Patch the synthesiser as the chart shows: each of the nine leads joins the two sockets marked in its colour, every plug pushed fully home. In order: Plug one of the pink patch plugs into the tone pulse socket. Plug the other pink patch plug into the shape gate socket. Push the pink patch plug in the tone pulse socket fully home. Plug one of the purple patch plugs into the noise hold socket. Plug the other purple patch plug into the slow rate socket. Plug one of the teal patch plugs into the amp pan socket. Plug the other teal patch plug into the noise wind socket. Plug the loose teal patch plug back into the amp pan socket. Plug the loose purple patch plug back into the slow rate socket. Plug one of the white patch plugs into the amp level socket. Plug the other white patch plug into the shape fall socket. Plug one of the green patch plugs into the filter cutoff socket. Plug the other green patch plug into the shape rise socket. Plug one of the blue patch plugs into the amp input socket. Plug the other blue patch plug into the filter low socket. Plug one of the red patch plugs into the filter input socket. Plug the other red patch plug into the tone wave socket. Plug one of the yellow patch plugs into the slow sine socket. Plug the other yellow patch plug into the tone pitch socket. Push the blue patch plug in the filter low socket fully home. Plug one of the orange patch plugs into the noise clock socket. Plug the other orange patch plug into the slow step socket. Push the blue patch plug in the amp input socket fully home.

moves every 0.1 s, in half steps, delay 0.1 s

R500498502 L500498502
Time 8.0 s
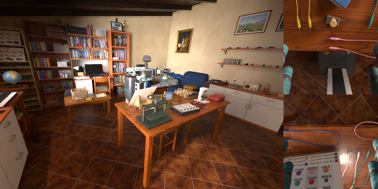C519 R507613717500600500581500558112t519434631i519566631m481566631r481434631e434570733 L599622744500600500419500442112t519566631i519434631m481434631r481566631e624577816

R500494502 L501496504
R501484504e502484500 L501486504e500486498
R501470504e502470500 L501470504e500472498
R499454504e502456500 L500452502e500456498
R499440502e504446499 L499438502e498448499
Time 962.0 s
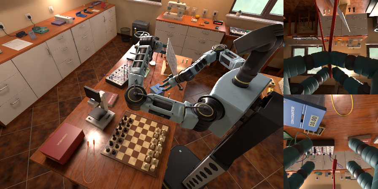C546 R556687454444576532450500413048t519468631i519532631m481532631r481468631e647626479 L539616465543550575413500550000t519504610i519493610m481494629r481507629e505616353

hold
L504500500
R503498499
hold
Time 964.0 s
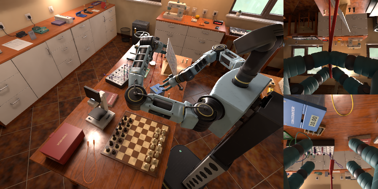C546 R556687454444576532450500413048t519468631i519532631m481532631r481468631e647625479 L540616465543550575413500550000t519504610i519493610m481494629r481507629e505616353

hold
hold
hold
hold
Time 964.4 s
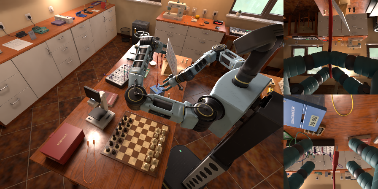C546 R556687454444576532450500413048t519468631i519532631m481532631r481468631e647625479 L540616465543550575413500550000t519504610i519493610m481494629r481507629e505616353

hold
hold
hold
hold
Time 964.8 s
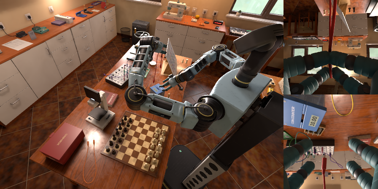C546 R556687454444576532450500413048t519468631i519532631m481532631r481468631e647625479 L540616465543550575413500550000t519504610i519493610m481494629r481507629e505616353

hold
hold
hold
hold
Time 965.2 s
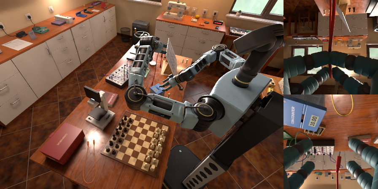C546 R556687454444576532450500413048t519468631i519532631m481532631r481468631e647625479 L540616465543550575413500550000t519504610i519493610m481494629r481507629e505616353

hold
hold
hold
hold
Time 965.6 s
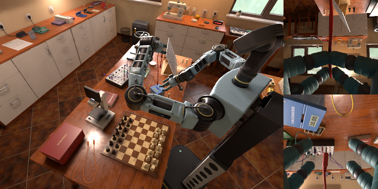C546 R556687454444576532450500413048t519468631i519532631m481532631r481468631e647625479 L540616465543550575413500550000t519504610i519493610m481494629r481507629e505616353

hold
hold
hold
hold
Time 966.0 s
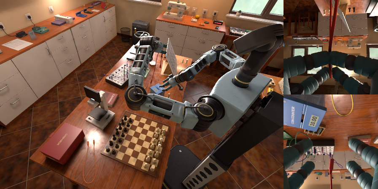C546 R556687454444576532450500413048t519468631i519532631m481532631r481468631e647625479 L540616465543550575413500550000t519504610i519493610m481494629r481507629e505616353

hold
hold
hold
hold
